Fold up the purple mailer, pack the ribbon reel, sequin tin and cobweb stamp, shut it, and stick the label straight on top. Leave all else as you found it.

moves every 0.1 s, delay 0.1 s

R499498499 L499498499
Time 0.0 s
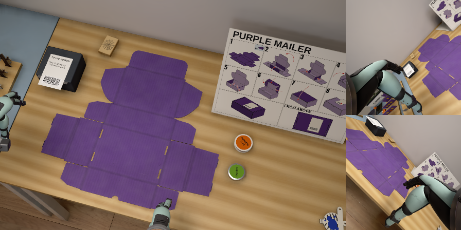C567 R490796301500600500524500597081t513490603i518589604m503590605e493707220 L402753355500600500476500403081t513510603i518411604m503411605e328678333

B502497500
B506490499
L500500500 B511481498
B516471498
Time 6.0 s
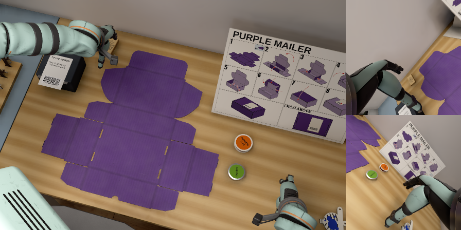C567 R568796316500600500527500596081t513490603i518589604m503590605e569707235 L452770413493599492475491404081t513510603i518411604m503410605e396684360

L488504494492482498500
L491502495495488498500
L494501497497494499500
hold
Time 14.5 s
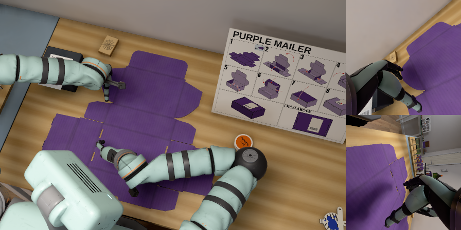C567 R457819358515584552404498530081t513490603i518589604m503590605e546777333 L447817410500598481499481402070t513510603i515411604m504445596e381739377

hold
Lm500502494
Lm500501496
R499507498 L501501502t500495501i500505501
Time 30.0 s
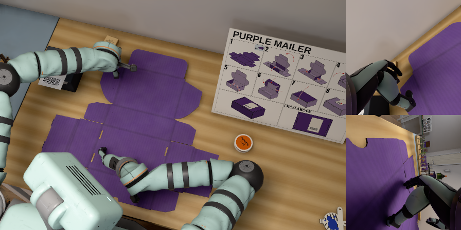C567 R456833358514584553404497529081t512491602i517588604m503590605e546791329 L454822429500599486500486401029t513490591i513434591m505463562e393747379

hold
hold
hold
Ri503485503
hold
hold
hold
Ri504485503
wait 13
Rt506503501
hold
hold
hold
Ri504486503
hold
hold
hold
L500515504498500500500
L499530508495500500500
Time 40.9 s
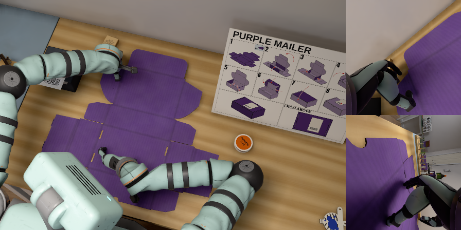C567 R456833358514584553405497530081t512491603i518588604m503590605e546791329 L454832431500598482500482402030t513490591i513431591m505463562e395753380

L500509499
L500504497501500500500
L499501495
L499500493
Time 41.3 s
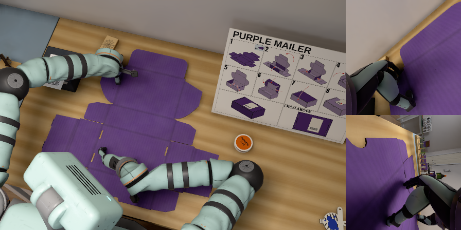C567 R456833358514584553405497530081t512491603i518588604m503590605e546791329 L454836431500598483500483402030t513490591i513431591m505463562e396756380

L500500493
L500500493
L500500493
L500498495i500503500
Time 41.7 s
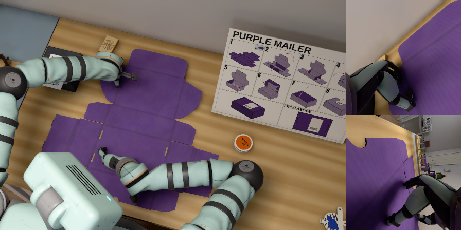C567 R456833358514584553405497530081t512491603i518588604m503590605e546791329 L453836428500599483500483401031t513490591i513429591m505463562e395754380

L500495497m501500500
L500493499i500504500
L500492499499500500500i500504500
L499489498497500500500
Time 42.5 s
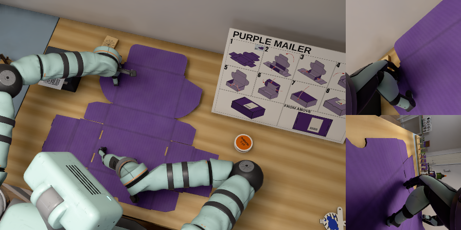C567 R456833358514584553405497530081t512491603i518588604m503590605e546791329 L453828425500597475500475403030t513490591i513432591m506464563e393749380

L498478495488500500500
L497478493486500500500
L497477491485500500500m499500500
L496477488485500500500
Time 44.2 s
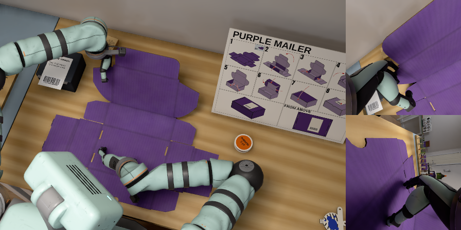C567 R456833358514584553405497530081t512491603i518588604m503590605e546791329 L449803410500580440500440420033t513490591i513424591m506465560e387739377

Li502524496m499494506
Li502525495m499494506
Li502527495m499494507
Li502528494m499494507
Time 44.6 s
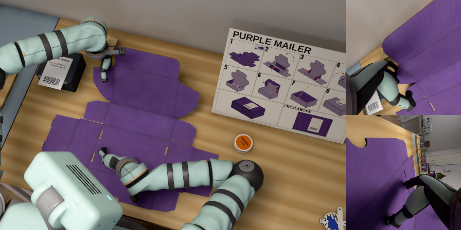C567 R457833358514584553405497530081t512492602i518588604m503590605e546791329 L449803410500580441500441420033t513490591i513424591m506465560e386739377

Li503529494m499493507
Li503529493
Ri505485503 Lm498492507
Li503529492m498492508
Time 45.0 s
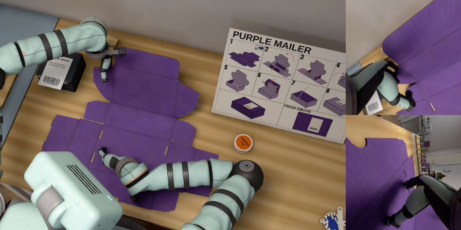C567 R457833358514584553405497530081t512492602i518588604m503590605e546791329 L449803410500581441500441419033t513490591i513424591m506465560e386739377

Lm499493507
Lm499493508
Li502530491
Lm499492508
hold
Li503530490
Lm499491508
Ri504485503
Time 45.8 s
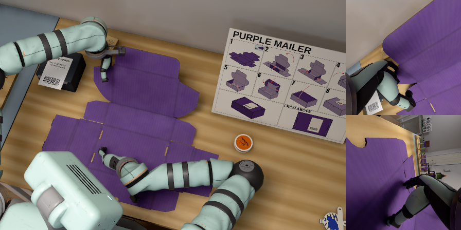C567 R457833358514584553405497530081t512492602i518588604m503590605e546791329 L449803410501581441500441419033t513490591i513424591m505465561e386739377

hold
Lm499490508
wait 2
Lm499490509
hold
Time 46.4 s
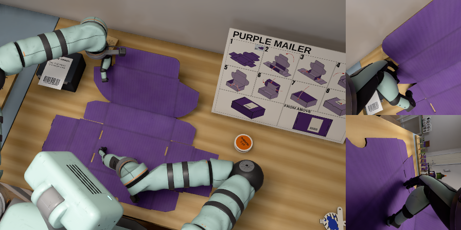C567 R457833358514584553405497530081t512492602i518588604m503590605e546791329 L449803410501581441500441419034t513490591i513424591m506464561e386739377

Li503531490
Lm498490509
Ri504485503
Lm498489508
hold
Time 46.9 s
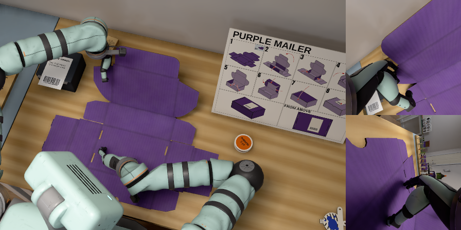C567 R457833358514584553405497530081t511492602i518588604m503590605e546791329 L449803410500581441500441419034t513490591i512423591m506464562e386739377

hold
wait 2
Lm498491509
Rt506503501
hold
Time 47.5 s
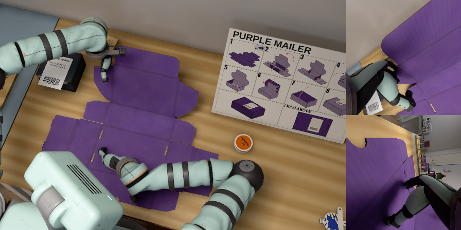C567 R457833358514584553405497530081t511492602i518588604m503590605e546791329 L449803410500581441500441419035t513490591i512422591m506463563e386739377

hold
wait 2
Lm498490507
hold
hold
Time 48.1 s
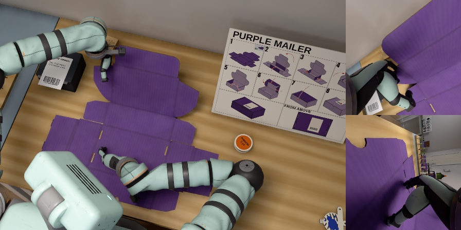C567 R456833358513584553405497530081t511492602i518588604m503590605e546791329 L449803410501581441500441419035t513490591i512422591m505463563e386739377

hold
Ri503486503
hold
hold
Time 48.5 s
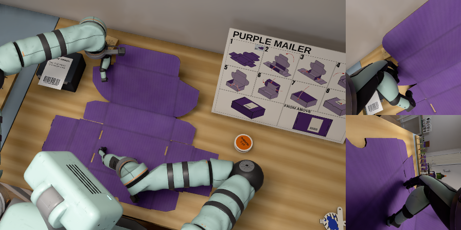C567 R456833358513584553405497529081t511491602i518588604m503590605e546791329 L449803410501581441500441419035t513490591i512422591m502463563e386739377

hold
Lm503491508
hold
hold
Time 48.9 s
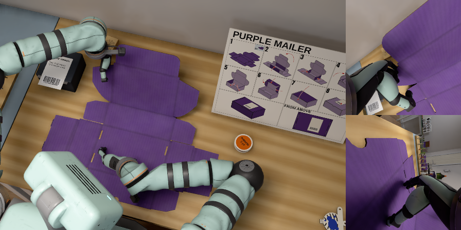C567 R456833358513584553404497529081t511492602i518588604m503590605e546791329 L449803410501581441500441419035t513490591i512422591m502463563e386739377

L499499500500500500500
Lm499491507
hold
hold
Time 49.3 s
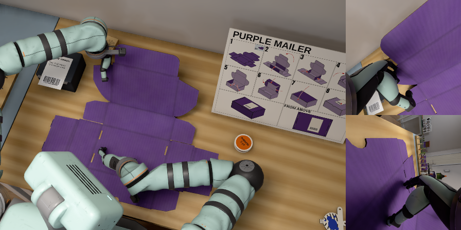C567 R456833358513584553404497529081t511492602i518588604m503590605e546791329 L449803411500582443499443418035t513490591i512423591m506463563e386739377

Lt500501501i504531492m499492506
Lt501506505i502530499
Lt500506506i501529501m499493506
Rt507502501 L499501498i501528501
Li501528500
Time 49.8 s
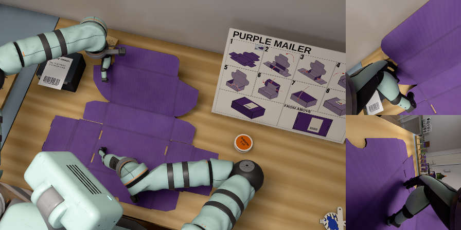C567 R456833358513584553404497529081t511492602i518588604m503590605e546791329 L449803411501582442499442418040t514494595i511423594m506462563e386739377

Li500517498m499496504
Li499507499m499498503
L501500500498502500500i498502499m499499503
L501498503496504501500i497496500m499501501
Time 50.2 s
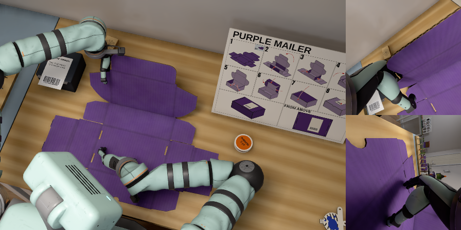C567 R456833358513584553404496529081t511491603i518588604m503590605e546791329 L449803410500581441499441419033t513496597i514446596m505456569e387739377

Ri504486503 L501496505495505501500i496492501m500502499
L500495505496505500500i497487501m500503498
L500496504498504500500i499485501m499504497
L500498502499502500500i500487500m500504496
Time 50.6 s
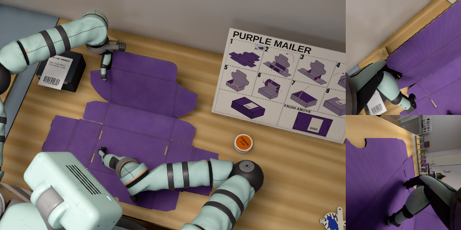C567 R456833358513584553404497529081t511492603i518588604m503590605e546791329 L449801412496577437494436423036t513496597i513437597m504458569e390741378

Li501490499m500504496
Li500494499m501503497
Lm501502497
Li499500500
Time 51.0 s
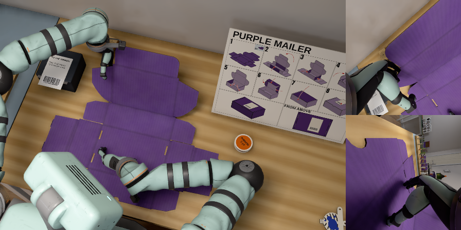C567 R456833358513584553404497529081t511492603i518588604m503590605e546791329 L449801412495577436493436424042t513496597i513422597m504462564e390742378

Li499502500
Li500503500
Li500504501
Li500504501
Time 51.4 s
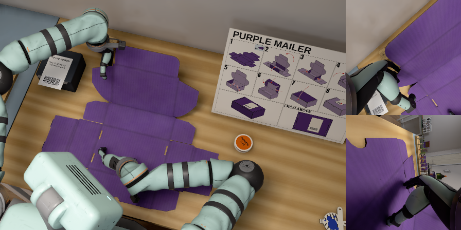C567 R456833358513584553404497529081t511492603i518588604m503590605e546791329 L449801413495577436493436424041t513496597i512422596m505463562e390742378

Li500504501
Li500504500
hold
Li500503500
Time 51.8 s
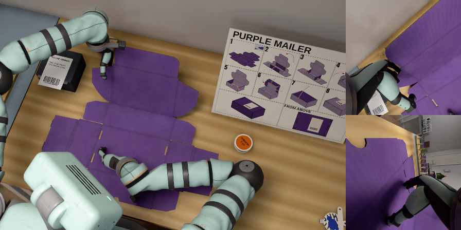C567 R456833358513584553404497529081t511492603i518588604m503590605e546791329 L449801413495577436493436424040t513496597i513425597m505463562e390742378

Li500503500
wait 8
Ri503486503
hold
hold
hold
hold
Li501501500
hold
hold
hold
Li500501500
hold
hold
hold
Li499501500
hold
hold
L500500500t500498496
L499502500499501501500t500495494i501500500
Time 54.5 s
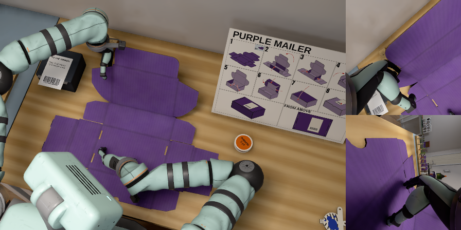C567 R456833358513584553404497529081t511492603i518588604m503590605e546791329 L449801413495577436493436424039t513496596i512426597m505463562e390742378

L499503500498501501500
L500503500498501500500t500498499i501501500
L500503500498501500500t500496503i500509499m500500499
L499503499499502500500t500488502i501518497m500500497
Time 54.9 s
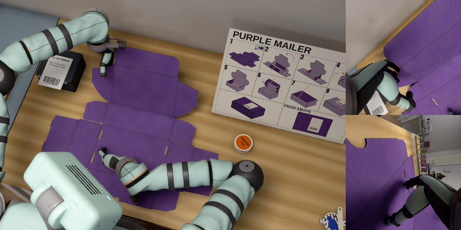C567 R456833358513584553404497529081t511492603i518588604m503590605e546791329 L449802413493575434492434425035t513491592i513425597m505463562e391743378

L495504491505506500500t501480499i502526494
L491505483509510500500t502479496i503523493m500500497
Rt507502500 L490504484508513497500t500508498i499492498m500500502
L491502491504514494500t499515498i498481498
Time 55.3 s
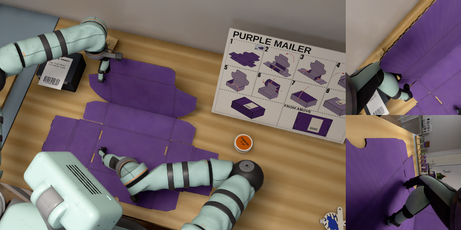C567 R456833358513584553404497529081t511492603i518588604m503590605e546791329 L446804408486580442483440422004t514472592i515449591m505463558e386741378

L492501496502515492500i498480499
L493500498501515491500i499493499m500500504
L493500498500516491500m500500504
L493500498500516492500i500502501m500500504
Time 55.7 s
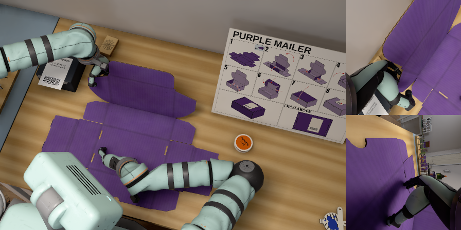C567 R456833358513584553404497529081t511492602i518588604m503590605e546791329 L443805407484584449458447426030t513489591i513430591m505463562e376743377

L493501499500516493500
L494501499500517493500i500501500
L495501500500517494500
L495500500500517494500
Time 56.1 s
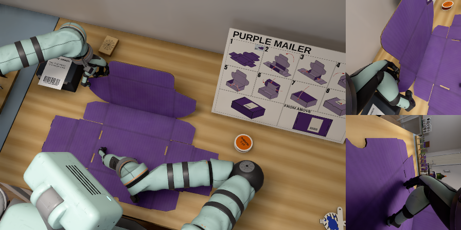C567 R456833358513584553404497529081t511492602i518588604m503590605e546791329 L440805407481587454435454440030t513490591i513431592m505463564e369748377

L495500500500517494500m500500499
L495501500501517495500m500500499
L496501501501517495500
L497500501500517495500m500500499
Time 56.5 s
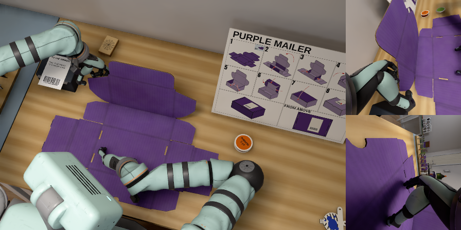C567 R456833358513584553404497529081t511492602i518588604m503590605e546791329 L438805407477589461417461459030t513490591i513431591m505463564e366752377

L497500501500517496500e502505501
L498501501501517496500
L498500502501517495500
L498500502500517496500i500501500
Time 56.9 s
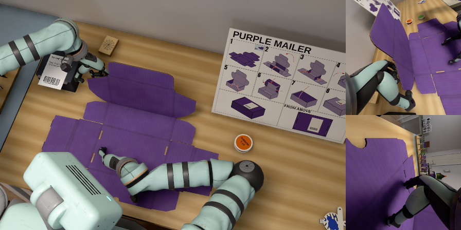C567 R456833358513584553404497529081t511492602i518588604m503590605e546791329 L436805408474592470406469486030t513490591i513431591m505463563e367756378

L499501502500517496500
L500501502501517496500i500502500
L500501502501517496500
L500502502501518495500
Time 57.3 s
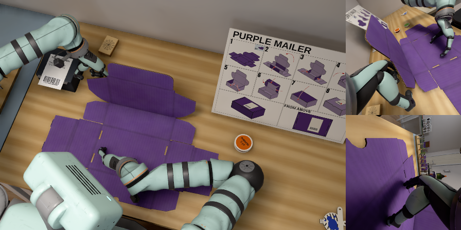C567 R456833358513584553404497529081t511492602i518588604m503590605e546791329 L436806409473593477404474508030t513490591i513431591m505463563e369759378

L501502502500518495500
L502503502500517496500
L503503503500517495500
L503504503499517494500
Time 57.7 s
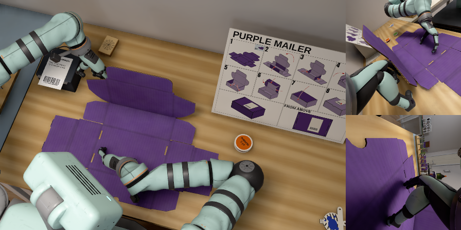C567 R456833358513584553404497529081t511492602i518588604m503590605e546791329 L437807411475596484408482533029t513490591i513432591m505463563e373762380

L503504502499517495500
Ri504486503 L503504502499516495500i500499500
L503503501499509497500
L501501500500503500500
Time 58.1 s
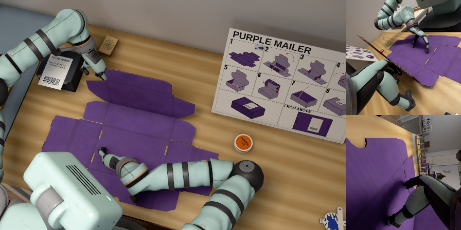C567 R456833358513584553404497529081t511492602i518588604m503590605e546791329 L438809412480597487417490555030t513490591i513432591m505463563e379766381

hold
hold
Rt506502501
hold
hold
Ri504486503
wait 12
Li500499501
hold
hold
hold
hold
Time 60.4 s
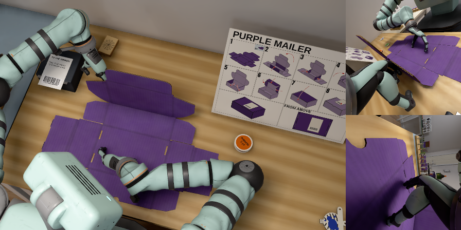C567 R456833358513584553404497529081t511492603i518588604m503590605e546791329 L439809412480597487418490556030t513490591i513432591m505463563e380766381

Li500500499
hold
Li500501499
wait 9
Li500499500
L502504499499499499500t501496500i501504500
L508516497494495495500t501495500i501505500e504523499
L512525495490492493500e505536497
L511524494490489493500t500496500i500505500e501534496
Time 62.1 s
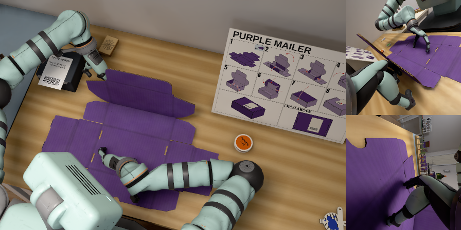C567 R456833358513584553404497529081t511492603i518588604m503590605e546791329 L440812411483597483415495553026t513487591i513434591m505463563e381770381

L509519494491487493500i500505500e496530495
Ri503486503 L508517494492487495500e495527494
L508517494492486497500t500499500i500505501
L509517494492485499500t501498500i501505501
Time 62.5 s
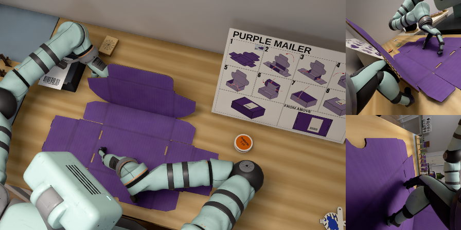C567 R456833358513584553404497529081t511492603i518588604m503590605e546791329 L445822408497594467407510536019t513483591i514440591m505463563e379784379

L509517495492487500500t501498500i501505500
L507518496493492502500t501496500i501505500
L507514495493495503500t500496500i500505500
L509500493493497501500t500496500i500505500
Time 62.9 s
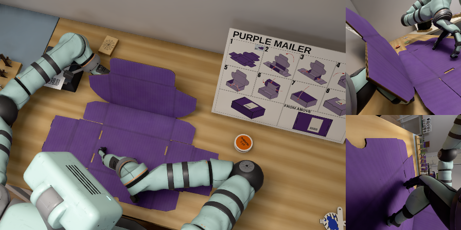C567 R456833358513584553404497529081t511492603i518588604m503590605e546791329 L449829406504590456402513517014t514481591i515446592m505463563e379790377

L510486491495498499500t501496500i501505500e504504499
L506478486499499498500t502496500i501505500
L501475481503500498500t502495500i500505500
Ri504486503 L498477477506500498500t502499500i500505500
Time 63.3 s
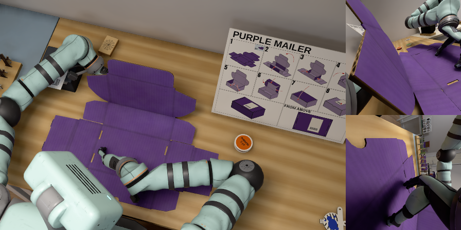C567 R456833358513584553404497529081t511491603i518587604m503590605e546791329 L452824401506587451402514513008t512478591i516452592m505463563e375791376

L497482478507500498500t503498499i501504499
L499490486t504489495i502508495m500500498
L502499499499500500500t505480490i503513489m500500497
L507510515495500501500t505476486i503516486
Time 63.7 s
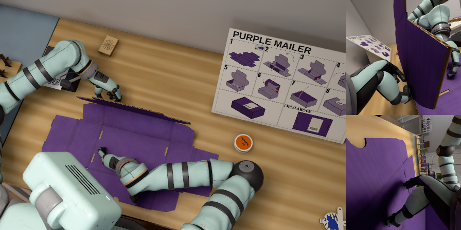C567 R456833358513584553404496529081t512491603i517587605m503590605e546791329 L450818395508590457402515514002t512476591i517459589m505463562e370790375

L508519524493500502500t504479488i503514490m500500497
Rt505503500 L507525522494500502500t503482491i503515489m500500497
L505528515496500501500t504482490
L502530508t505480487i504516486m500500497
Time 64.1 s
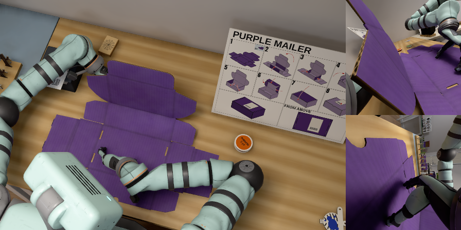C567 R456833358514584553405497530081t512491602i518587605m503590605e546791329 L454827403506586449402514513000t514467589i517461590m505463558e383792376

L500526503i504515486
L500514501t504482489i503514488m500500498
Lt504484490i503512489m500500498
L500500500t503489493i502508493m500500498
